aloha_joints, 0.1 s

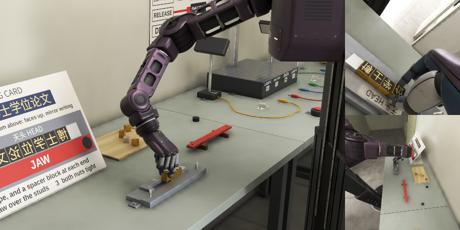R joints 65 17 -112 69 120 -57 -105, 383 -4 843, 0 0 -100, -77 64 0, 6, tips 13 26 104, 13 52 105, 6 38 53, -9 35 48, -18 35 43. Torso joints 802. Base. Camera 489 1350 1448, -8 -95 -31, -100 8 3
[1.138, 0.295, -1.962, 1.201, 2.098, -0.989, -1.837, 0.08, 0.013, 0.026, 0.104, 0.013, 0.052, 0.105, 0.006, 0.038, 0.053, -0.009, 0.035, 0.048, -0.018, 0.035, 0.043, 0.802, 0.000, 0.000, 0.000]

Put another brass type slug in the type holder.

[1.130, 0.293, -1.961, 1.192, 2.095, -0.989, -1.844, 0.00, 0.014, 0.037, 0.101, 0.015, 0.041, 0.102, 0.006, 0.038, 0.053, -0.009, 0.035, 0.048, -0.018, 0.035, 0.043, 0.802, 0.000, 0.000, 0.000]
